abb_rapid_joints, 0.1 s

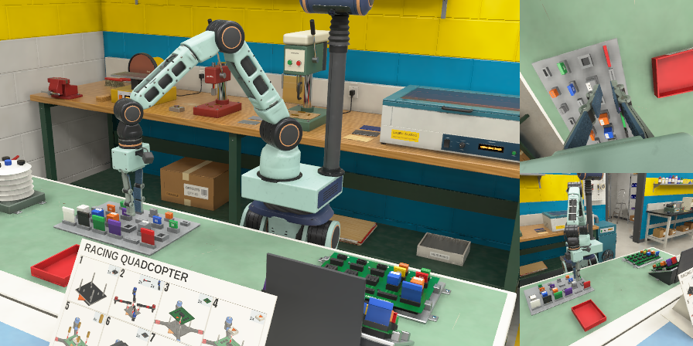R joints 32 28 2 101 -1 52 -120, 455 -246 114, -1 0 -100, 100 2 -1, 22. Torso joints 371. Base. Camera 1628 828 744, -83 -47 -32, -50 87 2
MoveAbsJ [31.7,27.7,2.1,100.5,-1.3,52.3,-120.1], vmax, fine, tool0;
g_MoveTo 21.9;
Set_torso [371.3];
Set_base [0.0,0.0,0.0];

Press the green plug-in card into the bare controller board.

MoveAbsJ [35.3,32.2,0.9,93.2,-1.0,54.9,-124.9], vmax, fine, tool0;
Set_base [-0.1,0.0,0.0];
